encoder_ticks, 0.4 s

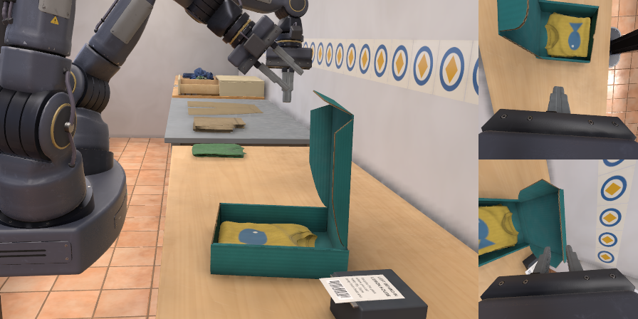R joints -71 29 -35 103 -58 41 -5, 511 -10 387, 77 -12 -63, 62 -10 78, 30. L joints -25 41 -40 65 15 82 -109, 559 207 321, -3 -17 -98, -99 17 0, 0. Torso joints 579. Base. Camera 274 -937 458, 14 96 -25, 99 -14 3
1241,2379,1654,3222,1382,2519,1994,30,1763,2512,1589,2791,2217,2979,805,0,579,0,0,2048

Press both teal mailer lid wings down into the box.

1348,2299,1704,3214,1505,2531,1808,25,1775,2538,1599,2758,2226,2986,813,0,579,0,0,2048
